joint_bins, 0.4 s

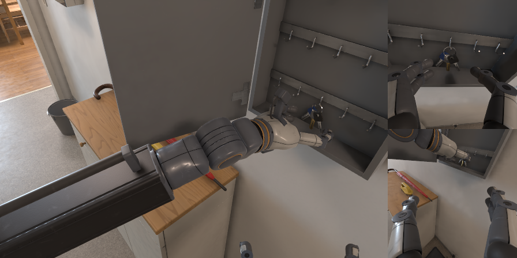R joints 22 100 28 74 -62 3, 653 -194 331, 79 59 -15, 61 -76 23, 126, tips 0 -75 146, 12 74 147, -12 74 147. L joints -18 104 227 -22 -30 117, 883 -55 379, 96 -12 -25, -10 -99 9, 70, tips 0 43 143, 12 -44 144, -12 -44 145. Torso joints 700. Camera 425 -233 725, 49 59 -64, 77 -64 0

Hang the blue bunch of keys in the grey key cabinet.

128 128 128 128 128 128 255 128 128 128 128 128 128 128 128 128 121 130 86 118 124 138 149 128 128 128 128 128 128 128 128 128 128
